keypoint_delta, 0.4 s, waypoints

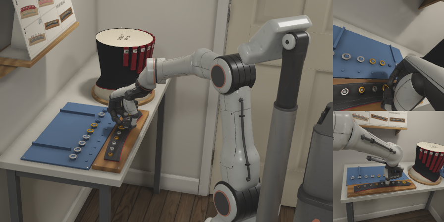R -108 931 1712, 0 100 0, -73 0 68, 2, tips 25 49 155, 26 83 157, 9 62 105, -14 57 93, -31 55 84. Base. Camera 955, 3 45 89, 100 -6 0

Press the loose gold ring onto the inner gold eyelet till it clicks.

R501508500497499503503499497t500501499i500497499m500500499r500500499l501500499 B500500500
